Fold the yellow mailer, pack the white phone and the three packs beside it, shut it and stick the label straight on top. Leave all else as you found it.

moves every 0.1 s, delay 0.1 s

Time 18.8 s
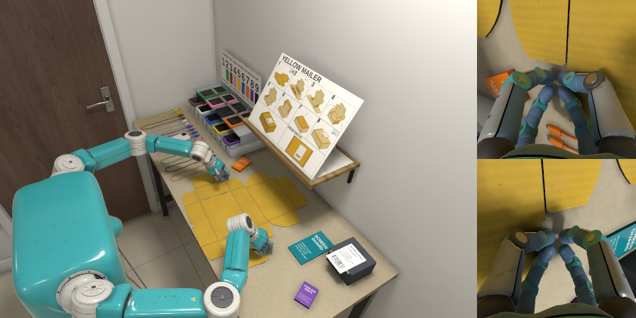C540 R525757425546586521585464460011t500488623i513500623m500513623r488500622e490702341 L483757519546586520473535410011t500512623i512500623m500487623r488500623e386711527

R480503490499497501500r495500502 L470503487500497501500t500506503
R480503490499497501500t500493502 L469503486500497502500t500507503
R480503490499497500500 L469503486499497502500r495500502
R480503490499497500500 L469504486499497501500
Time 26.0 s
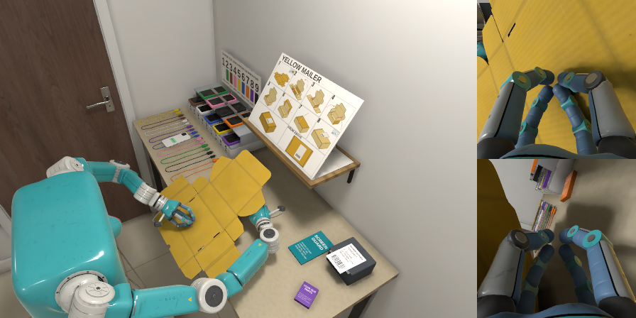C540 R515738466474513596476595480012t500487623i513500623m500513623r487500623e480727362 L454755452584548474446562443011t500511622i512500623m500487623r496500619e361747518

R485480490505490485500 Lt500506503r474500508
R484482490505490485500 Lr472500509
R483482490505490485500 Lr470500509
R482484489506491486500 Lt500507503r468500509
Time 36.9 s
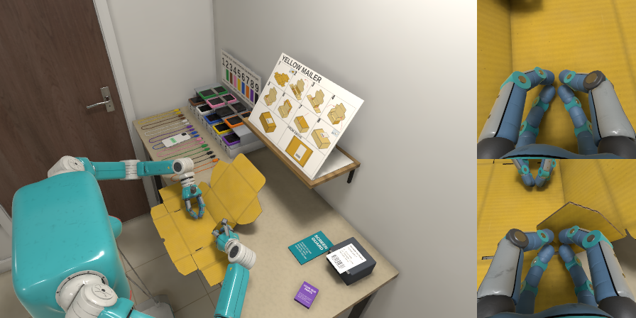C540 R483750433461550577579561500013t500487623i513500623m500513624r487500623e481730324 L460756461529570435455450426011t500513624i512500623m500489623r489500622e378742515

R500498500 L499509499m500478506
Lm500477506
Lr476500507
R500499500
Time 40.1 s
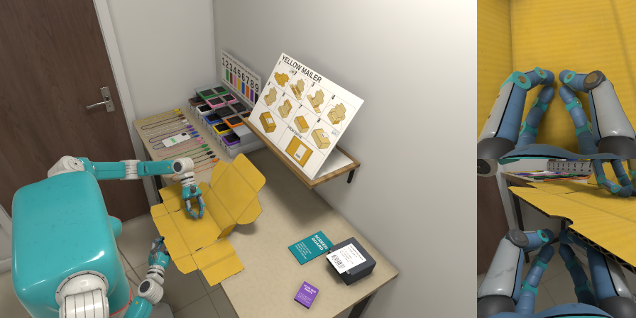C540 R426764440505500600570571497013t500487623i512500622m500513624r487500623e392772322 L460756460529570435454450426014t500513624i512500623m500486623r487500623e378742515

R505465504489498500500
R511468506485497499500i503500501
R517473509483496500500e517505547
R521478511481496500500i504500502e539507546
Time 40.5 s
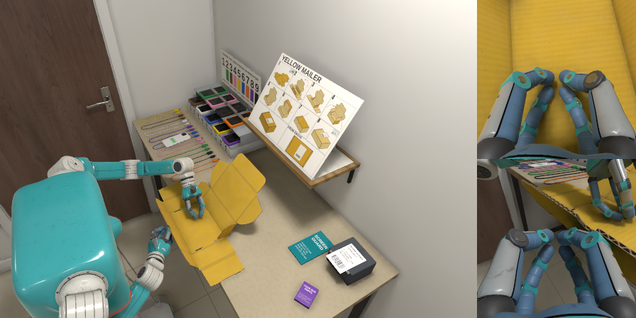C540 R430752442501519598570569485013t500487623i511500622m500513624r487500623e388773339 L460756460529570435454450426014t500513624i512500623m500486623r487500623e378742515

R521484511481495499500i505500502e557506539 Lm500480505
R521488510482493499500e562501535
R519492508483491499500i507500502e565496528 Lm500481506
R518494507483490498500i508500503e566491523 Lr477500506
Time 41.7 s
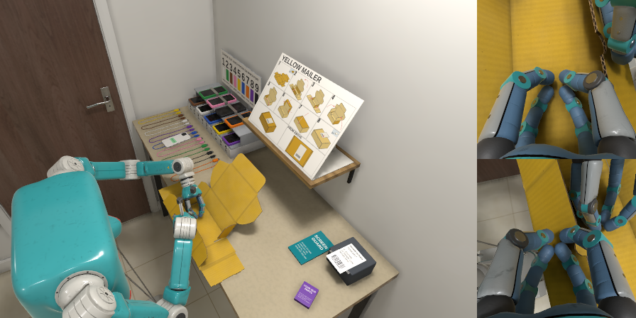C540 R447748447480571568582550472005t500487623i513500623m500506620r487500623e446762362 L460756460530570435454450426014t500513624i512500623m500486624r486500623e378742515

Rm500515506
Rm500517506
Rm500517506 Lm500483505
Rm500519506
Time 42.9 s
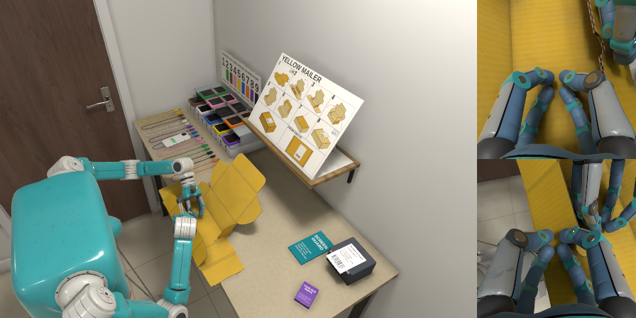C540 R446748447480570568582550473010t500487623i513500623m500510623r487500623e446762362 L460756460530570435454450426014t500513624i512500623m500486623r486500623e378742515

R492500497511508502500m500523505 Lm500485505
R487501495514509503500
R485501495515509503500
R484502495515509503500m500508502
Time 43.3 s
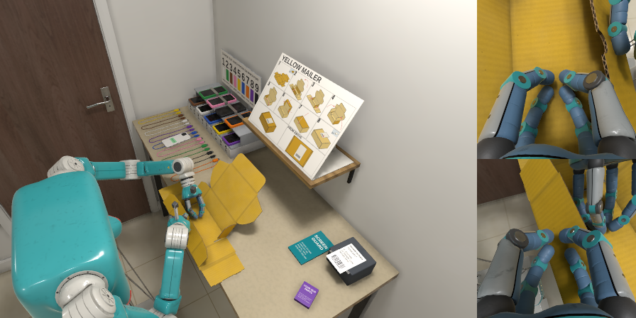C540 R441747446488556582577558472026t500487623i513500623m500526626r487500623e434770354 L460756460529570435454450426014t500513624i512500623m500486623r486500623e378742515

R485503496516509502500m500502501
R484506495517509501500m500499500 Lm500486505
R482508493516507501500m500496499e448509465 Lr481500506
R482511487515504501500m500494499e455504458
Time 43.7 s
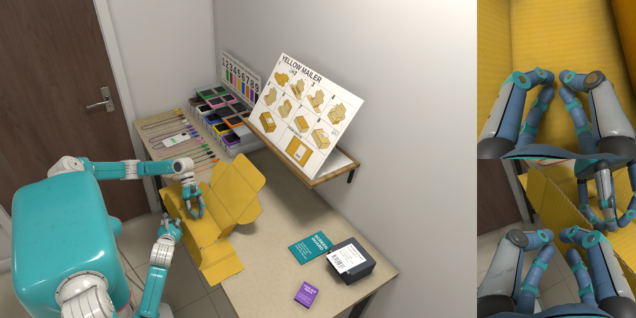C540 R435748444498535594571566477025t500487623i513500623m500525626r487500623e414775341 L460756460529570435454450426014t500513624i512500623m500486624r486500623e378742515

R484511480514501500500m500492498e471500451
R498506469508495500500m500490497 Lr481500505
R514500460501490500500
R525495456498487500500m500495498 Lm500487504
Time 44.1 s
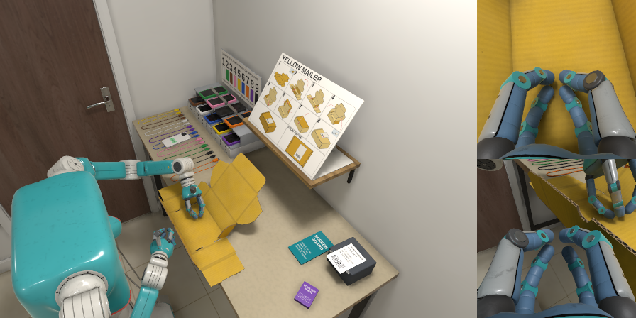C540 R433751431493523597572569489015t500487623i513500623m500516624r487500623e414774320 L460756460529570435454450426014t500513624i512500623m500486624r487500624e378742515

R526493455496486499500e554476450
R526494455493488499500e545471455
R526496455490490498500m500499500e537468458
R526499456487493497500 Lr482500505
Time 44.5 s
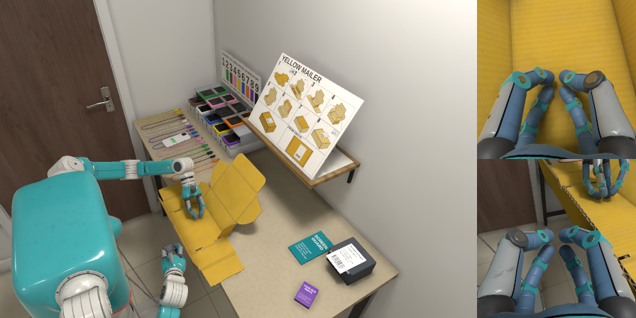C540 R444749411477533591575566495013t500487623i513500623m500514623r487500623e434762300 L460756460529570435455450426014t500513624i512500623m500486624r487500624e378742515

R523500459485496496500
R515500474490498497500 Lm500488504
R506500491496499499500
hold
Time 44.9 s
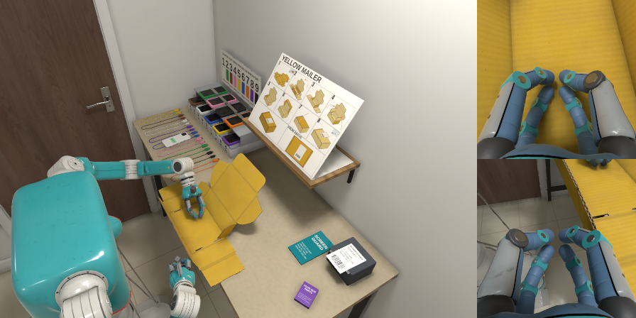C540 R451750399475547585578562489013t500487623i513500623m500513623r487500623e441752291 L460756460529570435455450426014t500513624i512500623m500486624r487500624e378742515

hold
hold
R512503511498502500500
R524506521497503500500 Lr483500504
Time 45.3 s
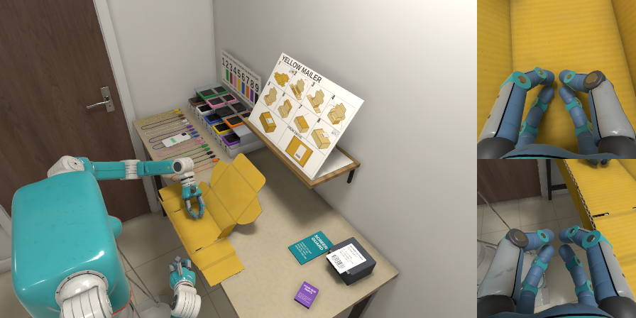C540 R452751401476548584578562487013t500487623i513500623m500513623r487500623e443753293 L460756460529570435455450426014t500513624i512500623m500486624r487500624e378742515

R530502525498503499500 Lm500489503
R530498525499502500500
R525497529499495500500
R518498534500486500500 Lm500489504
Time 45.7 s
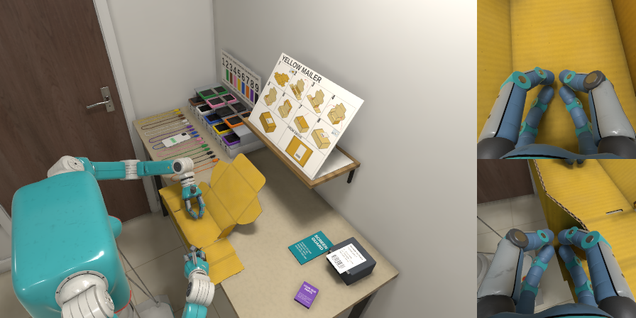C540 R464751412475550583578561486013t500487623i511500623m500513623r487500623e454753305 L460756460529570435455450426014t500513624i512500623m500486623r486500623e378742515

R507500534500478500500e531495546
R498502532500475500500i504500501e527495548
R489504529500475500500i501500500e521495545 Lm500490504r484500505
R484505524500477500500t500499501e514495540
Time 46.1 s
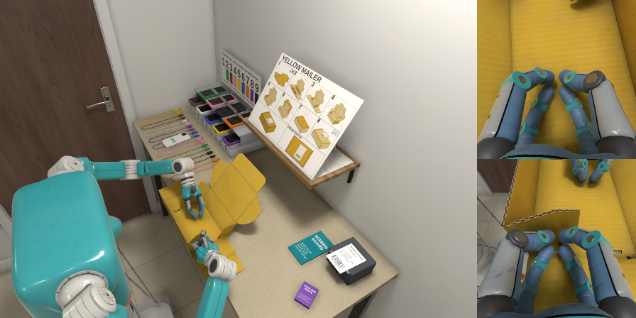C540 R463752425448550570578561514012t500488622i513500623m500513623r487500623e466751324 L460756460529570435455450426014t500513624i512500623m500486623r486500623e378742515

R488503514500485500500
hold
Rt500499501 Lr484500506
R500499500t500499501
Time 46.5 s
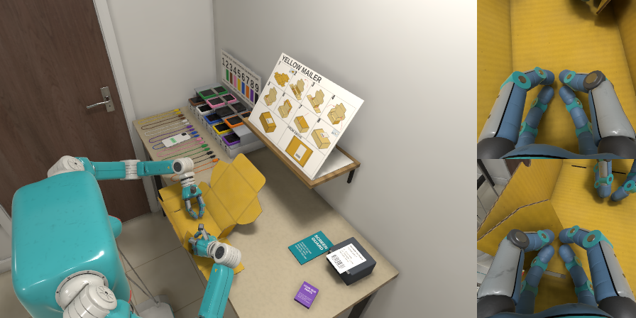C540 R460753428439550562575561525012t500487623i513500623m500513623r487500623e468750331 L460756460529570435455450426014t500513624i512500623m500486623r486500623e378742515

hold
R502499499500502500500 Lm500491504
R510496489500512500500 Lr484500505
R517493481500520500500 Lm500491504
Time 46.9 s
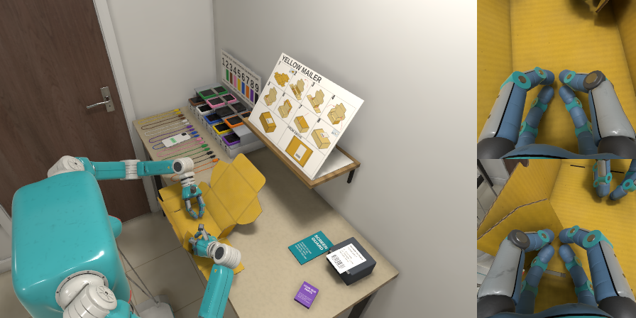C540 R462753427444550566577561519012t500487623i513500623m500513623r487500623e467750327 L460756460529570435454450426014t500513624i512500623m500486623r487500623e378742515

R514494484500516500500
Lr485500505
hold
hold
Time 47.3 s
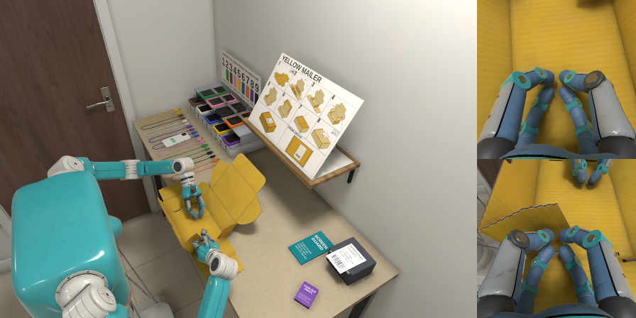C540 R465751423454550574579561508012t500487624i513500623m500513623r487500623e465750321 L460756460529570435455450426013t500513624i512500623m500486624r487500624e378742515

R501500500 L500511499m500492504
R503500500 L503511499 B498500503
R507500500500501500500 L507511500m500492503 B494500507
R509499501 L510511500501501501500 B491500513
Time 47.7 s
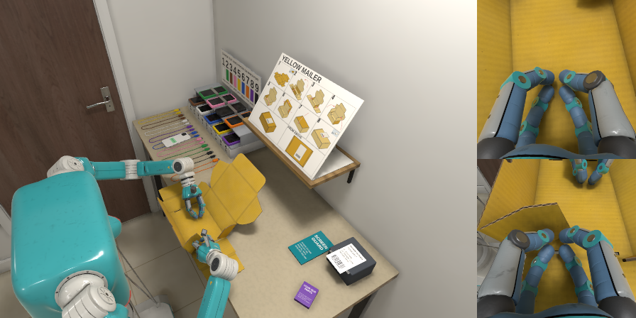C540 R466752423454550573579561508013t500487624i513500623m500513623r487500623e464750321 L460756460529570435455450426013t500513624i512500623m500487624r486500624e378741514

R510499502500501500500t500500499 L512511501r486500505 B489500517
R510499503500501500500 L511511503 B489500518
R509499502500502500500 L509510504501501501500 B490501516
R508499500 L508509503m500490503r484500505 B492502513
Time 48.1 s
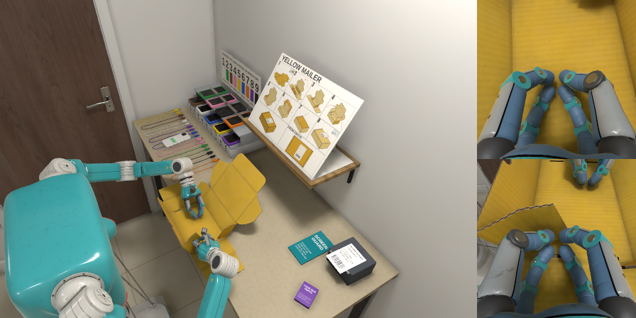C540 R465752425452550573578561510012t500487622i513500623m500513623r487500623e465749323 L459756461531570435456450425011t500513624i512500623m500489623r489500623e374740510

R504499497500502500500 L505509501501501502500r483500505 B495502509
R502499496t500499501 L502509500501501502500m500489503
R501500495499502500500 L501509499501501501500r482500505
R501499496 L501509498501501501500m500488504
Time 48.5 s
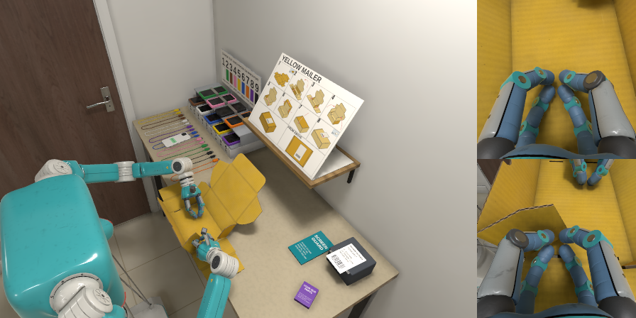C540 R465752424453550573578561509012t500487623i513500623m500513623r487500623e465749322 L459756461530570435456450426011t500513624i512500623m500488622r489500623e374739509

R500499497500501500500 L502509497m500488504r481500505
R501500498
R501500498 Lm500488504
L501509497m500488504
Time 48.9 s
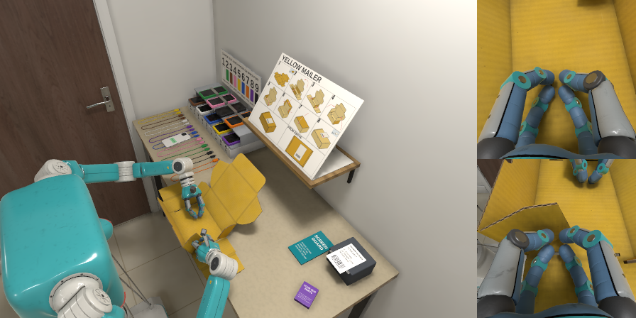C540 R465751423454550573579561508013t500487623i513500623m500513623r487500623e464749320 L460756461529570435455450426012t500513624i512500623m500488622r488500622e375738508

L501509497500500501500r481500506
Lm500487504
Rt500498500i502500500m500502500r498500500 L501499500500500500500t500501499i502500500m500486504r480500506 B500500500
R509499493500503500500t500488500i510500500m500510500r489500500 L498496500500498500500t500510499i511500500m500476503r470500504
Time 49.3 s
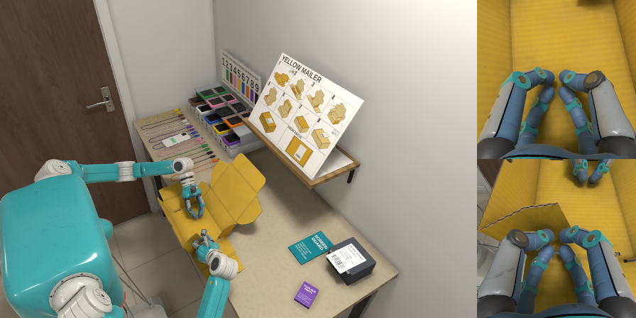C540 R465752423454550573579561508013t500486623i513500623m500513623r487500623e464749320 L460756461529570435455450426015t500513623i513500623m500485623r485500624e375738508

R519498483500508500500t500477499i518500500m500518500r481500500 L494493500500496500500t500518500i519500501m500467500r461500500
R519495474500510500500t500476500i525500500m500525500r475500501 L490491502500495501500t500523500i525500500m500461495r455500494
R514491469500509500500t500475500i528500500m500528500r472500501 L490490503500495501500t500523500i525500500m500461492r454500490
R510488467501509500500t500481500i524500500m500524500r476500500 L488491510499496500500m500470492r464500490
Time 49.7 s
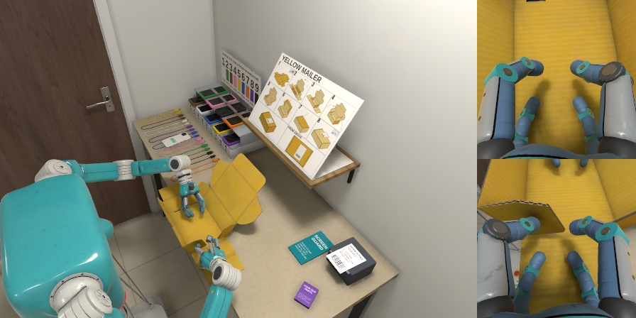C540 R473750413463550578579561498061t500461623i536500623m500536624r464500624e462747310 L457751462533570437460449424073t500536623i535500623m500449622r449500622e372738511

R504487467502508502500t500487500 L485493519497497498500r477500493
R495492470505509506500 L483494525496498497500i504500500m500498500r489500497
R487499474510511510500 L482493527495499497500m500515505r499500501
R481505478514512513500m500502500 L482492527495499497500m500520506r507500503
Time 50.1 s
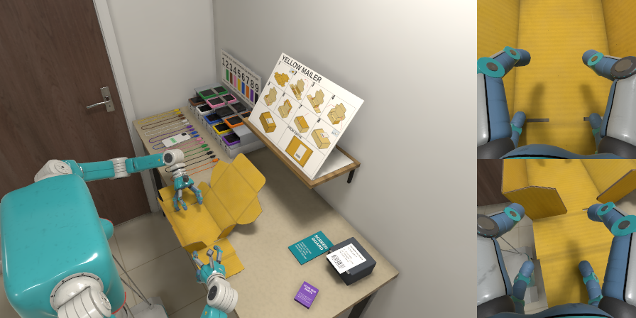C540 R472747401471540587573568492089t500448623i551500623m500551623r449500623e451749296 L451749471537565434461446425094t500544623i545500623m500437619r429500617e363739515

R477507480516512515500i501500500 L482493527495499497500m500517504r521500506
R476508481517512516500 L483493527495499497500m500510502r523500505
R476508481517513516500e427523493 L483493528495499497500m500505501e480504504
R476510481516513516500e424518499 L485493527495500497500r511500501
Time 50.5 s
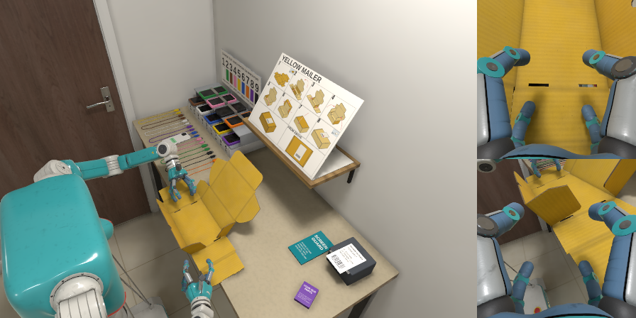C540 R463750392483512598554584499089t500448623i552500623m500551624r448500623e423759289 L444746483541558430459443429078t500545623i545500623m500454623r450500622e354740518

R476509481516513516500 L486493526495501497500r505500501
R481513485513511513500 L493494525494503497500m500501500
R486519490510507509500 L500496522494507497500
R494527495506503505500 L507498520494510496500
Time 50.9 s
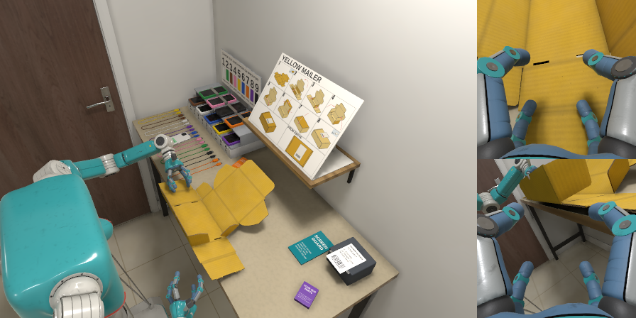C540 R455755386498491600538592509090t500448623i552500623m500552623r448500623e396762292 L441744494539550423453439436077t500545623i545500623m500455623r455500623e352739519

R499532498502501502500 L510498519494512496500
R502531501 L511498519495513496500
R505528503 L512498518495513496500
R510520506 L512500516495511497500
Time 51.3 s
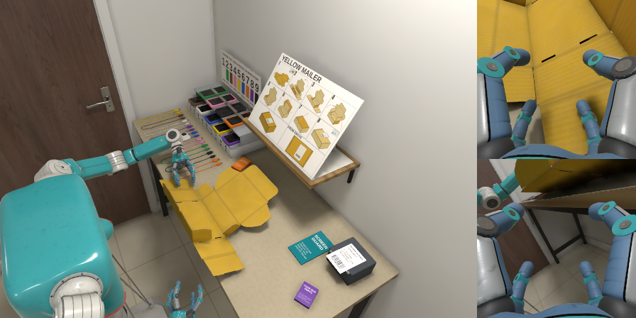C540 R456768386499489599536593511090t500448623i552500623m500552623r448500623e393765297 L445743501526541413439437452077t500545623i545500623m500455623r455500623e365732518

R514512508 L511503512496508497500
R516505510 L511506506498505498500
R518501511 L511510500
R513499507 L512510494
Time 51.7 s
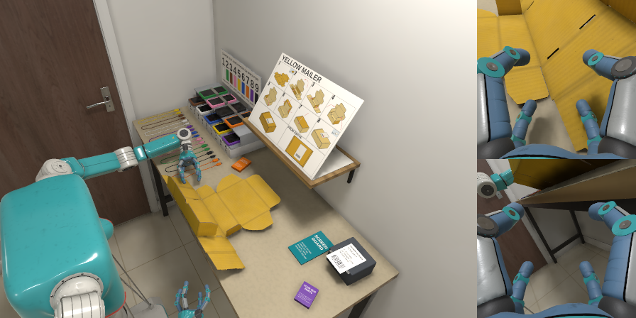C540 R462772391499489599536593511090t500448623i552500623m500552623r448500623e400768301 L450746504519536409433437461077t500545623i545500623m500455623r455500623e377726515

R506498503 L512509490
L514506483
L515502477
L516501472
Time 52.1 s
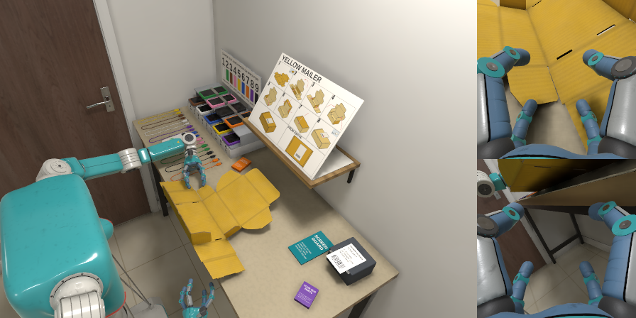C540 R464771391499489599536593510090t500448623i552500623m500552623r448500623e402768302 L456749497519537409433437460076t500545623i545500623m500456623r455500623e381727512

L515501472m500499500
L511506476
L504512483r499500500
L497511488503500494500m500498500
